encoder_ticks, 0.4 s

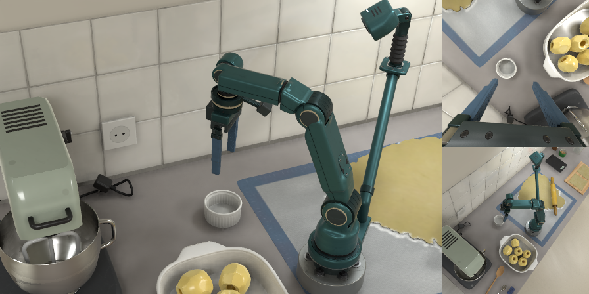R joints 0 15 75 0 89 -1, 278 -38 213, 2 1 -100, -2 100 1, 78. Camera -202 1139 1210, 30 -73 -61, -92 -40 2
2046,2215,2898,2052,3065,2039,78

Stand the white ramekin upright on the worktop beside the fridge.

2259,2146,3231,2159,2674,1657,45
